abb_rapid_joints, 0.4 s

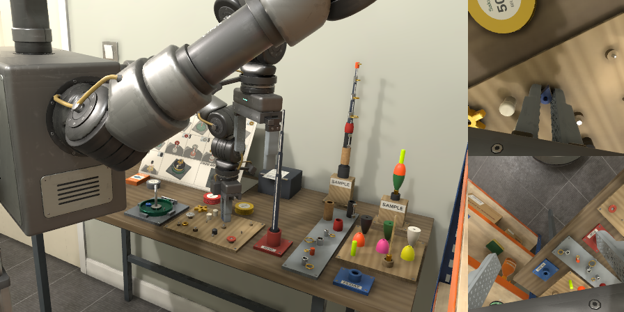R joints 142 43 -112 139 -72 36 -160, 356 -270 313, -1 0 -100, 26 97 0, 110. L joints 91 -4 -117 75 -64 8 -30, 536 12 13, 0 0 -100, -34 -94 0, 13. Torso joints 705. Camera -195 -827 561, 64 71 -31, 75 -66 4
T_ROB_R: MoveAbsJ [142.0,43.0,-112.1,139.1,-71.5,35.7,-160.3], vmax, fine, tool0;
T_ROB_R: g_MoveTo 110.0;
T_ROB_L: MoveAbsJ [91.1,-3.6,-116.9,75.2,-64.0,7.7,-29.5], vmax, fine, tool0;
T_ROB_L: g_MoveTo 13.2;
Set_torso [704.7];

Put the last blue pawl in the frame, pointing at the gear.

T_ROB_R: MoveAbsJ [142.0,42.9,-112.0,139.1,-71.5,35.7,-160.2], vmax, fine, tool0;
T_ROB_L: MoveAbsJ [92.7,-0.8,-113.7,79.9,-67.0,6.7,-20.8], vmax, fine, tool0;
T_ROB_L: g_MoveTo 0.2;
